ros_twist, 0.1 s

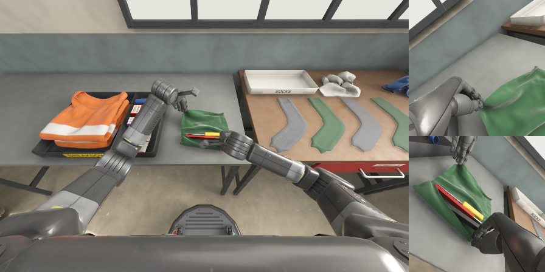R 406 -83 19, 0 0 -100, 100 0 0, 0, tips 14 42 125, 22 49 125, 6 52 126, -12 47 121, -28 49 110. L 600 102 74, 3 -11 -99, -100 0 -3, 0, tips 16 -46 125, 23 -56 127, 4 -44 124, -13 -47 121, -28 -49 109. Base. Head 0 52. Camera 91 0 562, 58 0 -82, 0 -100 0

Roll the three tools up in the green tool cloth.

right_twist: {linear: {x: 0.008, y: -0.001, z: 0.033}, angular: {x: 0.00, y: 0.00, z: 0.00}}
right_gripper: {position: 0.000}
right_thumb: {thumb_x: 0.000, thumb_y: 0.000, thumb_z: 0.000}
right_index: {index_x: 0.000, index_y: 0.000, index_z: 0.000}
right_middle: {middle_x: 0.000, middle_y: 0.000, middle_z: 0.000}
right_ring: {ring_x: 0.000, ring_y: 0.000, ring_z: 0.000}
right_little: {little_x: 0.000, little_y: 0.000, little_z: 0.000}
left_twist: {linear: {x: 0.000, y: 0.000, z: 0.000}, angular: {x: 0.00, y: 0.00, z: 0.00}}
left_gripper: {position: 0.000}
left_thumb: {thumb_x: 0.000, thumb_y: 0.000, thumb_z: 0.000}
left_index: {index_x: 0.000, index_y: 0.000, index_z: 0.000}
left_middle: {middle_x: 0.000, middle_y: 0.000, middle_z: 0.000}
left_ring: {ring_x: 0.000, ring_y: 0.000, ring_z: 0.000}
left_little: {little_x: 0.000, little_y: 0.000, little_z: 0.000}
cmd_vel: {linear: {x: 0.000, y: 0.000}, angular: {z: 0.00}}
head: {pan: 0.00, tilt: 0.00}
